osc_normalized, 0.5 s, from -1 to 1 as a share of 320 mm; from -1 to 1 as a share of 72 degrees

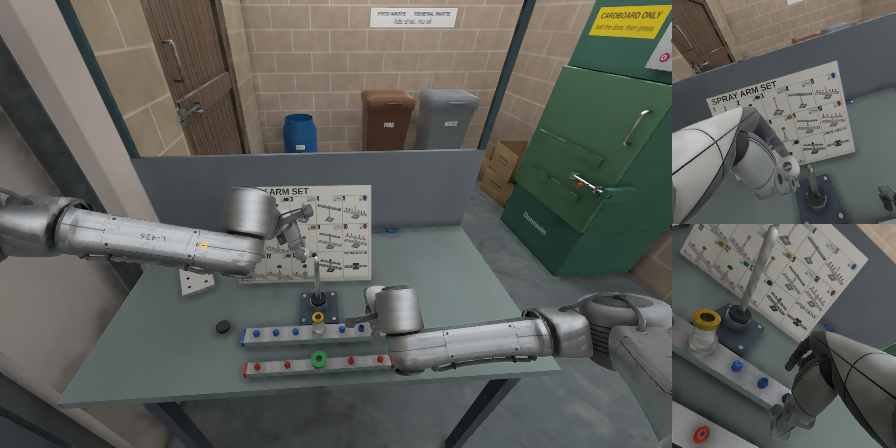R 548 -120 54, 0 0 -100, 100 -1 0, 36, tips 13 15 126, 16 87 127, 7 47 80, -11 43 71. L 640 48 231, 4 -32 -95, -99 -15 0, 18, tips 14 -22 135, 17 -66 136, 7 -47 71, -11 -46 63. Base. Head -4 37. Camera 143 -5 674, 80 -5 -60, -6 -100 0

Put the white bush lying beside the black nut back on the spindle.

[0.000, -0.001, 0.000, 0.000, 0.000, 0.000, 0.30, 0.000, 0.000, 0.000, 0.000, 0.000, 0.000, 0.000, 0.000, 0.000, 0.000, 0.000, 0.000, 0.002, -0.094, -0.010, 0.000, 0.000, 0.000, 0.93, -0.003, 0.000, -0.003, 0.000, 0.000, 0.000, 0.000, 0.000, 0.000, 0.000, 0.000, 0.000, 0.000, 0.000, 0.000, 0.000, 0.000]
